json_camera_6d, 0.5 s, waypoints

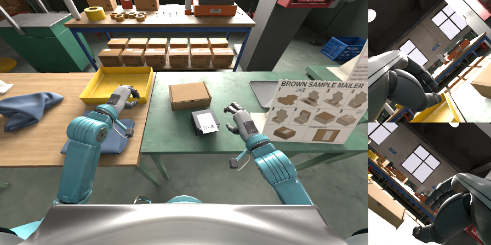R 174 -17 484, -15 -17 97, -14 -97 -19, 44, tips 15 17 124, 21 76 125, 4 76 125. L -199 -97 505, 12 -10 99, -13 98 12, 6, tips 15 -36 124, 21 -57 125, 4 -57 126. Base. Head 0 54. Camera 1378, 0 -58 -81
{"right": {"position": [0.174, -0.017, 0.484], "rotation": [-0.979, 0.161, -0.122, -0.136, -0.972, -0.191], "gripper": 0.044, "thumb": [0.015, 0.017, 0.124], "index": [0.021, 0.076, 0.125], "middle": [0.004, 0.076, 0.125]}, "left": {"position": [-0.199, -0.097, 0.505], "rotation": [0.983, 0.146, -0.107, -0.133, 0.984, 0.119], "gripper": 0.006, "thumb": [0.015, -0.036, 0.124], "index": [0.021, -0.057, 0.125], "middle": [0.004, -0.057, 0.126]}, "base": [0.000, 0.000, 0.000], "head": [0.001, 0.950]}

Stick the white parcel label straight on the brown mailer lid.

{"right": {"position": [0.142, 0.055, 0.485], "rotation": [-0.979, 0.164, -0.124, -0.138, -0.971, -0.197], "gripper": 0.045, "thumb": [0.015, 0.017, 0.124], "index": [0.021, 0.075, 0.125], "middle": [0.004, 0.076, 0.125]}, "left": {"position": [-0.200, -0.097, 0.505], "rotation": [0.984, 0.146, -0.107, -0.133, 0.984, 0.119], "gripper": 0.006, "thumb": [0.015, -0.036, 0.124], "index": [0.021, -0.057, 0.125], "middle": [0.004, -0.057, 0.126]}, "base": [0.000, 0.000, 0.000], "head": [-0.001, 0.949]}
